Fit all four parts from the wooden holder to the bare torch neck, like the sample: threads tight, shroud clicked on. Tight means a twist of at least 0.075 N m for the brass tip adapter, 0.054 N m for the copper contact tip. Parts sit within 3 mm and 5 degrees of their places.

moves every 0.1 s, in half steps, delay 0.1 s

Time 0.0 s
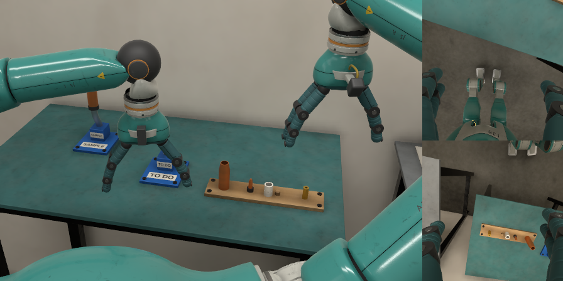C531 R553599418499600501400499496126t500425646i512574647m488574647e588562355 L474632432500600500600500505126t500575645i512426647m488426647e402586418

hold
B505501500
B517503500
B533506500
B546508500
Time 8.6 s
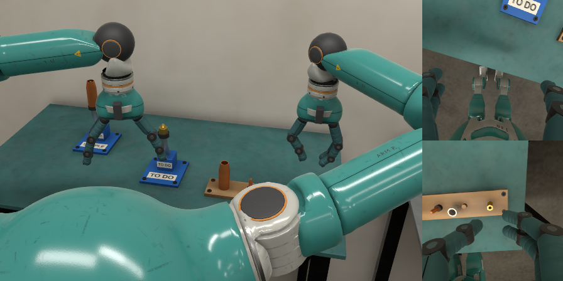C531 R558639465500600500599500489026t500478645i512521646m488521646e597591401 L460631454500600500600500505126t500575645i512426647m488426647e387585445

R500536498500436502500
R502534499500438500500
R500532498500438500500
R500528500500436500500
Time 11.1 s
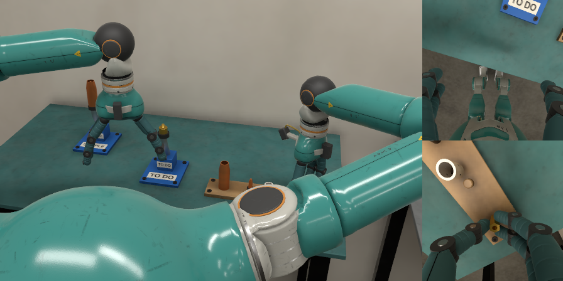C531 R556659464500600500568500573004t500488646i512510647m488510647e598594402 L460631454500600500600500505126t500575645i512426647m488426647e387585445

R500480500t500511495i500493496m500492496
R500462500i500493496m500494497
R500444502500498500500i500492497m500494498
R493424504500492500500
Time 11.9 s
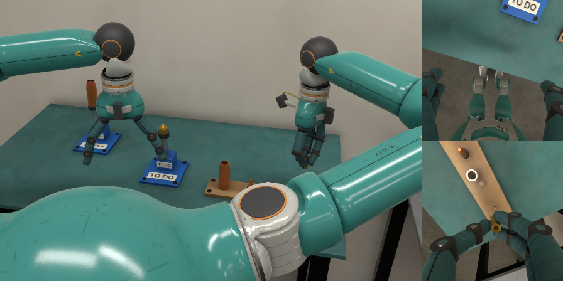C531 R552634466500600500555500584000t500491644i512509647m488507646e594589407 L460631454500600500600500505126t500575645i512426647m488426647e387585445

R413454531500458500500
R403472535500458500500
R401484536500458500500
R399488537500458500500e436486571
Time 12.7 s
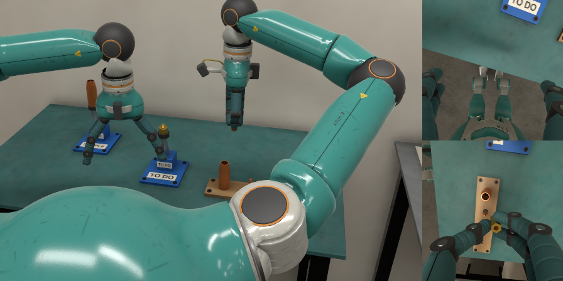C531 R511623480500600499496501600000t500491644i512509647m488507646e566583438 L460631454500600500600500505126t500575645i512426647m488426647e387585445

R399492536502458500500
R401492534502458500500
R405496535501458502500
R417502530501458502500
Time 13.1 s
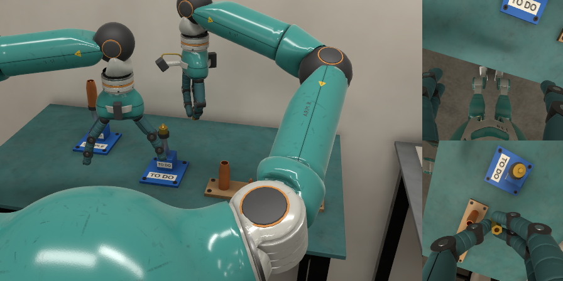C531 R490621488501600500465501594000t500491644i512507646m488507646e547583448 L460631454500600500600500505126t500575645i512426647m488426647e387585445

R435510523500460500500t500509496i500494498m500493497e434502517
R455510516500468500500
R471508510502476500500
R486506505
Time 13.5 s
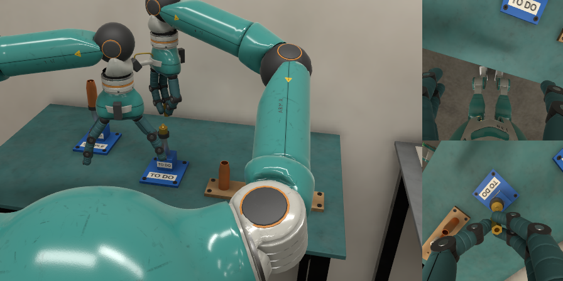C531 R477622492501600499441501581000t500492644i512507646m488507646e535584451 L460631454500600500600500505126t500575645i512426647m488426647e387585445

hold
hold
hold
hold
R500502498
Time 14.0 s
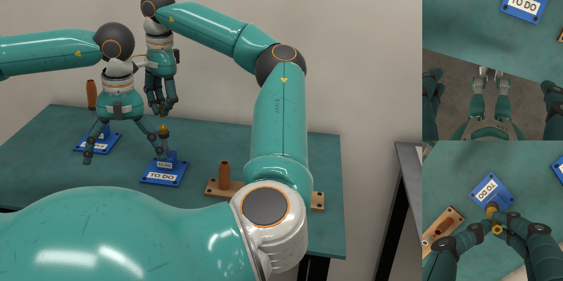C531 R476623493500600500439500579000t500492644i512508646m488507646e535584451 L460631454500600500600500505126t500575645i512426647m488426647e387585445

R501504496501500502500
R501506496503500505500
R503508495504500507500
R501508494506500508500
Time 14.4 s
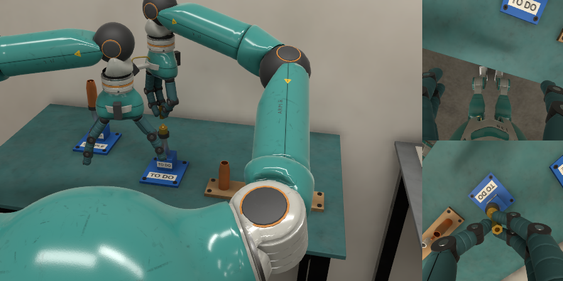C531 R476624492497600502439497579000t500492644i512508646m488507646e539585451 L460631454500600500600500505126t500575645i512426647m488426647e387585445

R501508494506500508500
R501508494504500507500
R501508496503500505500
R500508498501500502500
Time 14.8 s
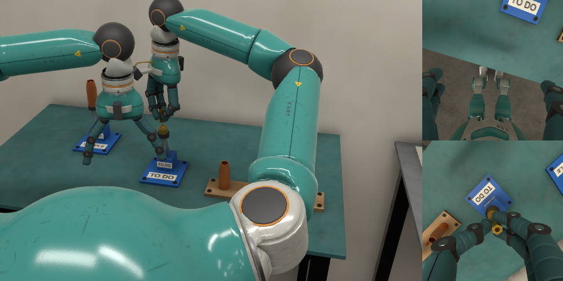C531 R476626491493600506439491579000t500492644i512508646m488507646e543586450 L460631454500600500600500505126t500575645i512426647m488426647e387585445

R502508500
R504506501
R503506503
R501506502
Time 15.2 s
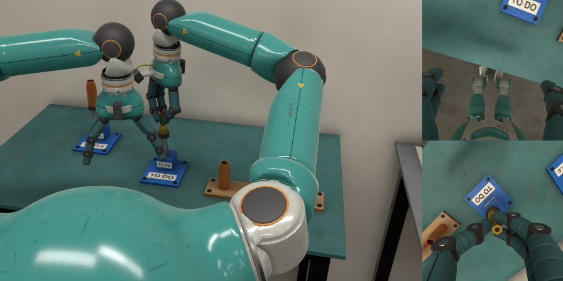C531 R477628491492600506439490579000t500492644i512508646m488507646e544587450 L460631454500600500600500505126t500575645i512426647m488426647e387585445

R500506500
R500506500
R500508500
hold
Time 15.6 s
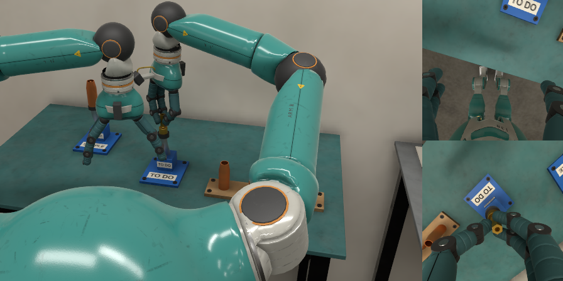C531 R476629491492599506439490579000t500492644i512508646m488507646e544588450 L460631454500600500600500505126t500575645i512426647m488426647e387585445

hold
R500504500499526498500
R498502500495558495500
R496502499493588494500
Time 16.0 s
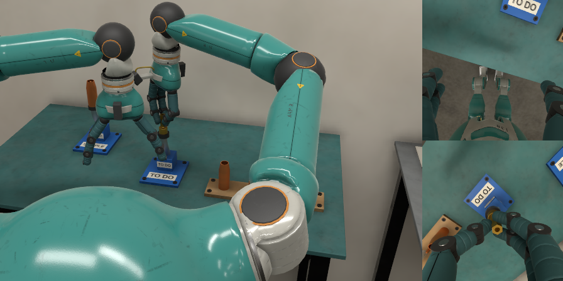C531 R476629491495600506456492589000t500492644i512508646m488507646e543587450 L460631454500600500600500505126t500575645i512426647m488426647e387585445

R496502499493608496500e478480499
R496500501492618498500
R496500501492620498500
R498498501494620501500
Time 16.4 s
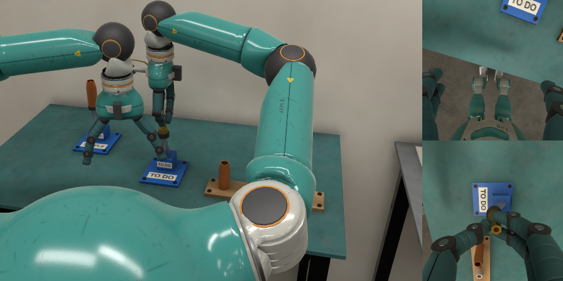C531 R475629491500600503536497593000t500492644i512507646m488507646e538584450 L460631454500600500600500505126t500575645i512426647m488426647e387585445

R497498503494618501500e489486495
R499498504496618501500
R499498504498620500500
R499498504500620500500
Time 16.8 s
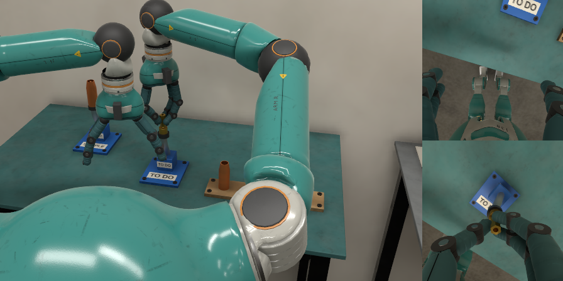C531 R475629492500600500595500532000t500491645i512507646m488507646e536581450 L460631454500600500600500505126t500575645i512426647m488426647e387585445

R501498504500620500500e496480493
R501498504500618500500
R501498504500618500500
R503498505500620500500
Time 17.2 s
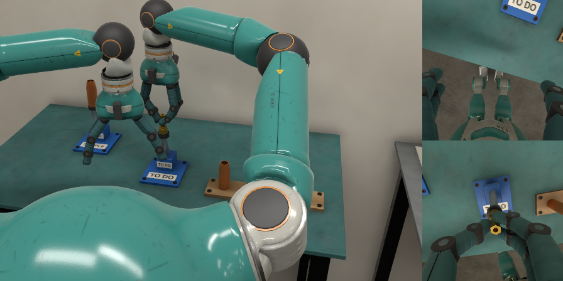C531 R475629492500600500585500447000t500491645i512507646m488507646e535578448 L460631454500600500600500505126t500575645i512426647m488426647e387585445

R503498503498620500500
R505498503498620500500e494478490
R505498503500620498500
R506498501500620498500
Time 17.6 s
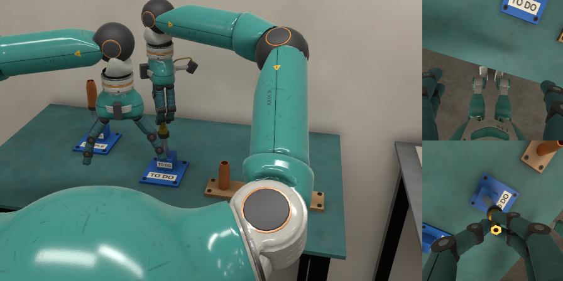C531 R475629493500600500513500401000t500491645i512507646m488507646e534574447 L460631454500600500600500505126t500575645i512426647m488426647e387585445

R506498501500618500500
R506498499500618500500
R504498499500620500500e495476486
R505498497500620500500
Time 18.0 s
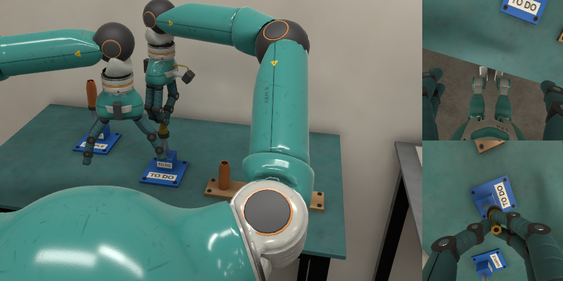C531 R476629493500600500432500427000t500492645i512507646m488508646e534570444 L460631454500600500600500505126t500575645i512426647m488426647e387585445

R505498497500618500500
R503496497498618500500
R503494497499612498500
R502492499500572498500
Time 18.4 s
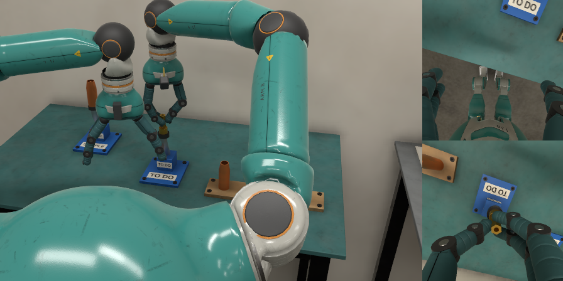C531 R477629492500600499400500503000t500492644i512508646m488508646e532566442 L460631454500600500600500505126t500575645i512426647m488426647e387585445

hold
hold
hold
R500500500500500500500
hold
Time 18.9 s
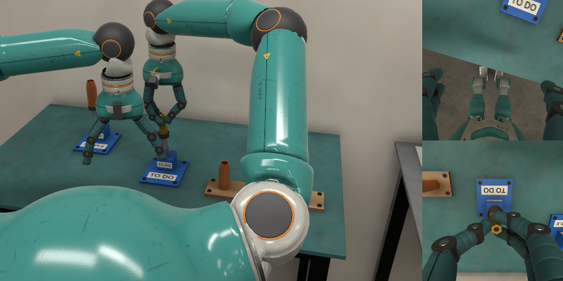C531 R477629492500600500401500516000t500492644i512508646m488508646e532565442 L460631454500600500600500505126t500575645i512426647m488426647e387585445

hold
hold
R500500500500500500500
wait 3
R502496500500496500500t500506497i500495498m500494498
R502494500500488500500t500502499i500499499m500498499
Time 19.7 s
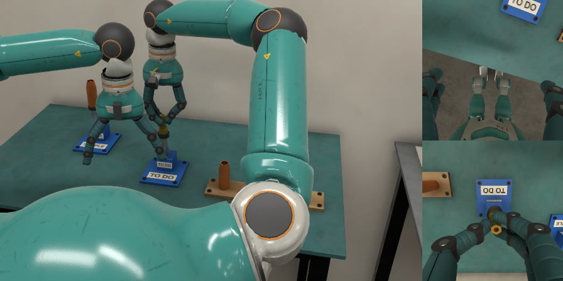C531 R477629492500600499401500514000t500492644i512508646m488508646e532565442 L460631454500600500600500505126t500575645i512426647m488426647e387585445

R501492502502474500500t500499500i500501500m500501500
R500494502502456500500t500498500i500502500m500502500
R497494503502424500500t500496500i500502500m500504500
R495496505500396500500t500495500i500503499m500505500
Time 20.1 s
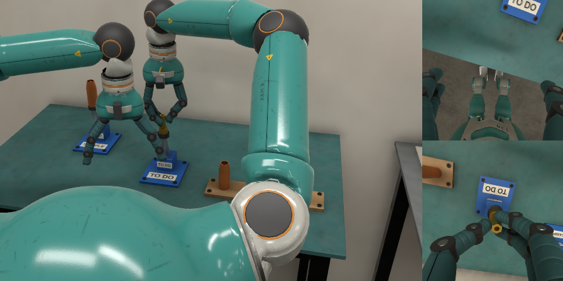C531 R477628492500600500402500480004t500489645i512512647m488510647e533567443 L460631454500600500600500505126t500575645i512426647m488426647e387585445

R493498502500384500500t500493501i500505499m500507500
R492502500500382500500t500495501
R492502498500382500500m500503500e502516509
R493502496500380500500t500499500i500501500e502514507
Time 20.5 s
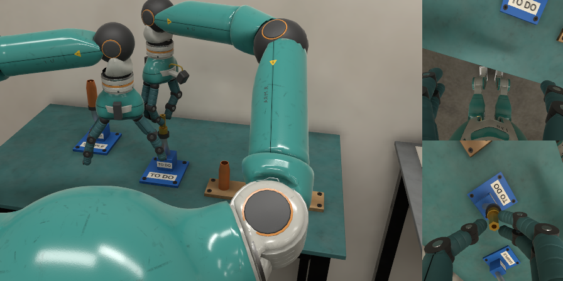C531 R475628493500600500452500413016t500483646i512516646m488516647e533572445 L460631454500600500600500505126t500575645i512426647m488426647e387585445

R493500494501380502500e506514508
R498500493500380502500
R501500494500380500500
R503502495500380500500
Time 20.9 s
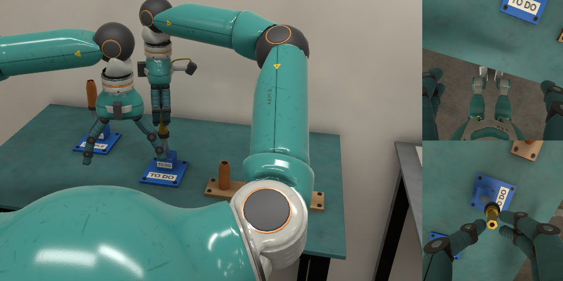C531 R474628491500600500537500407016t500483645i512516646m488516647e535575447 L460631454500600500600500505126t500575645i512426647m488426647e387585445

R503500497502382500500
R505500497502382500500e509512504
R505500497500380500500
R505500497500380502500
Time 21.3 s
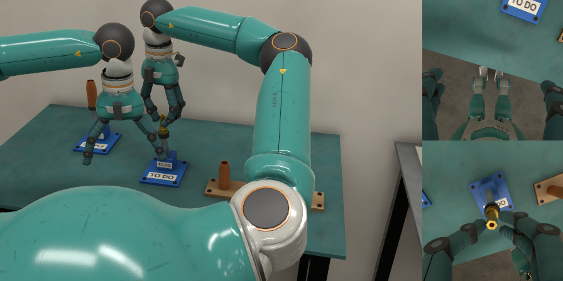C531 R475628491500600500595500469016t500483645i512516646m488516647e537579448 L460631454500600500600500505126t500575645i512426647m488426647e387585445

R506500499500382502500
R506500501500382500500
R504500501500380500500e501510504
R503502503500380500500
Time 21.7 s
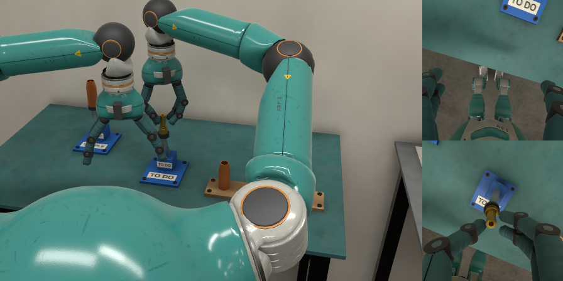C531 R476628491500600500584500554016t500483645i512516646m488516647e538582450 L460631454500600500600500505126t500575645i512426647m488426647e387585445

R503500505501380502500
R503502505500380502500
R503500505500380500500
R501500506502388500500e497508503
